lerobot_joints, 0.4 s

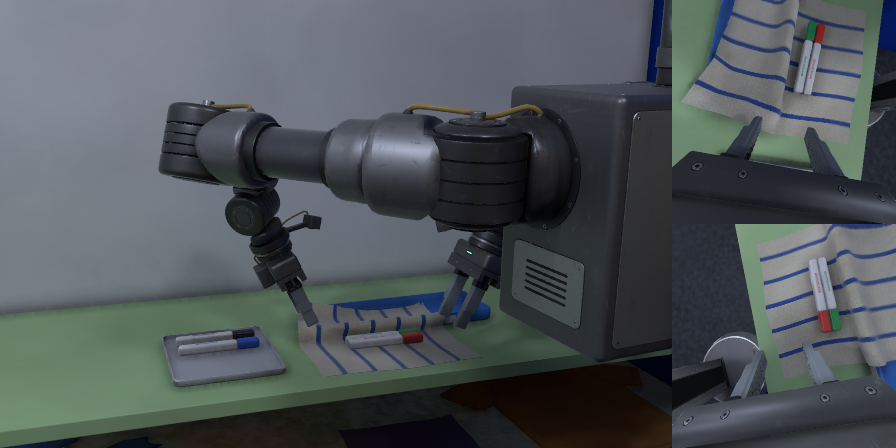R joints 93 12 -107 110 -49 -8 101, 448 34 75, 4 42 -91, 99 -10 0, 50. L joints 92 38 -108 80 -58 24 39, 586 248 65, -5 -42 -91, -99 12 0, 60. Torso joints 704. Base. Camera -603 712 524, 89 -39 -23, -40 -92 1
{"right_j1.pos": 93.0, "right_j2.pos": 12.1, "right_j3.pos": -106.7, "right_j4.pos": 110.1, "right_j5.pos": -49.2, "right_j6.pos": -8.0, "right_j7.pos": 100.8, "right_grip.pos": 46, "left_j1.pos": 91.8, "left_j2.pos": 37.8, "left_j3.pos": -107.6, "left_j4.pos": 79.6, "left_j5.pos": -58.4, "left_j6.pos": 24.4, "left_j7.pos": 39.3, "left_grip.pos": 54, "t1.pos": 704.0, "forward.pos": 0.0, "left.pos": 0.0, "turn_left.pos": 0.0}

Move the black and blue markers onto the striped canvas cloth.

{"right_j1.pos": 93.0, "right_j2.pos": 12.2, "right_j3.pos": -106.7, "right_j4.pos": 110.2, "right_j5.pos": -49.2, "right_j6.pos": -8.0, "right_j7.pos": 100.7, "right_grip.pos": 46, "left_j1.pos": 93.1, "left_j2.pos": 36.7, "left_j3.pos": -116.5, "left_j4.pos": 56.6, "left_j5.pos": -61.7, "left_j6.pos": 39.5, "left_j7.pos": 20.0, "left_grip.pos": 62, "t1.pos": 704.0, "forward.pos": 0.1, "left.pos": 0.0, "turn_left.pos": 0.0}
